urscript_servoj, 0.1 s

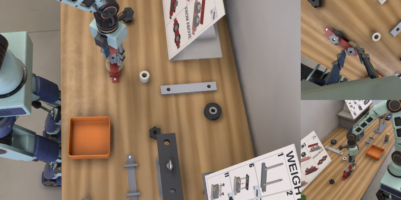R joints 13 13 27 130 -11 38 -31, 375 68 78, 1 -1 -100, 79 -61 1, 43. Torso joints 374. Base. Camera 426 -569 1183, 5 39 -92, 100 -10 1
servoj([0.2282, 0.2347, 0.4661, 2.2713, -0.1833, 0.6617, -0.5447])
rq_move(176)
set_torso([0.374])
set_base([0.000, 0.000, 0.0000])

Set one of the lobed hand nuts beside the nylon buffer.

servoj([0.1470, 0.2272, 0.3812, 2.2743, -0.1539, 0.6545, -0.1359])
